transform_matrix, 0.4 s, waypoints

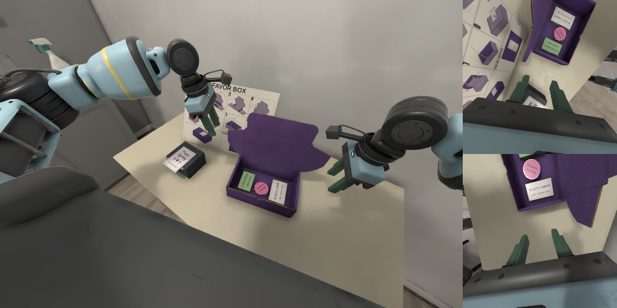R 464 -162 204, 2 12 -99, 100 0 2, 46. L 512 214 244, 3 -29 -96, -99 -16 2, 43. Base. Head 20 50. Camera 164 26 574, 60 22 -77, 34 -94 0
right matrix: 0.000 1.000 0.021 0.464 0.993 -0.002 0.119 -0.162 0.119 0.021 -0.993 0.204; gripper: 0.046
left matrix: 0.160 -0.987 0.030 0.512 -0.945 -0.162 -0.285 0.214 0.286 0.017 -0.958 0.244; gripper: 0.043
base: 0.000 0.000 0.000
head: 0.351 0.871

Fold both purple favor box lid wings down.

right matrix: 0.001 1.000 0.014 0.535 0.953 -0.005 0.302 -0.175 0.302 0.013 -0.953 0.242; gripper: 0.042
left matrix: -0.009 -1.000 0.007 0.559 -0.950 0.007 -0.311 0.183 0.311 -0.009 -0.950 0.240; gripper: 0.040
